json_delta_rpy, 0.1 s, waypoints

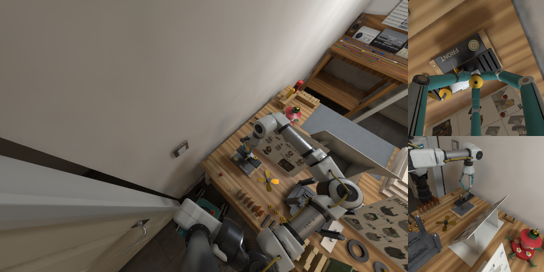R 530 -22 184, 1 0 -100, 96 27 1, 19, tips 0 -15 199, 13 8 199, -15 8 199. Base. Camera 86 29 1022, 39 26 -88, 54 -84 0

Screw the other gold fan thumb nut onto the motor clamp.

{"arm": {"position": {"x": 0.5, "y": 0.3, "z": -14.1}, "rotation": {"roll": -0.1, "pitch": 0.1, "yaw": -0.4}, "grip": 0.02, "thumb": {"thumb_x": 0.0, "thumb_y": 9.6, "thumb_z": -2.7}, "index": {"index_x": -15.1, "index_y": -7.0, "index_z": -5.1}, "middle": {"middle_x": 15.8, "middle_y": -8.8, "middle_z": -5.7}}, "base": {"forward": -0.1, "left": 0.1, "turn_left": 0.0}}
